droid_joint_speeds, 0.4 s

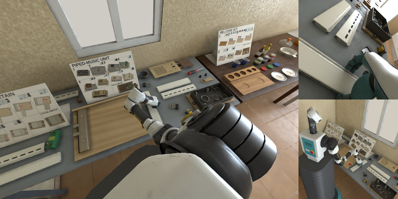R joints 14 6 68 -29 -96 112, 389 -385 795, 0 0 -100, -39 -92 0, 56, tips 15 11 124, 24 82 125, 6 82 125, -10 40 66, -22 39 59. Torso joints 449. Base. Head -42 54. Camera 45 -52 1542, 44 -39 -81, -67 -74 0

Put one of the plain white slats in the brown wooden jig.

[-0.02, 0.01, 0.14, 0.00, -0.11, -0.06, 0.59, 0.001, 0.021, -0.005, 0.001, -0.012, -0.002, 0.000, -0.012, -0.002, 0.000, 0.000, -0.013, 0.003, 0.001, -0.007, 0.000, 0.000, 0.000, 0.000, 0.00, 0.00]
